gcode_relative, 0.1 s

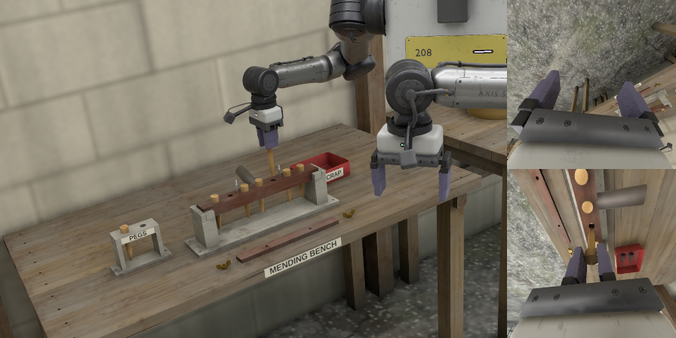R 16 -503 238, 0 0 -100, -58 -82 0, 20. L 527 -1 388, 0 0 -100, 0 -100 0, 94. Base. Camera 1477 217 862, -81 -43 -39, -42 90 -13

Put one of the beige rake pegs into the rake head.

T1 G91 G1 X0.1 Y-0.5 Z-8.0 A0.0 B0.0 C0.0 S0.3
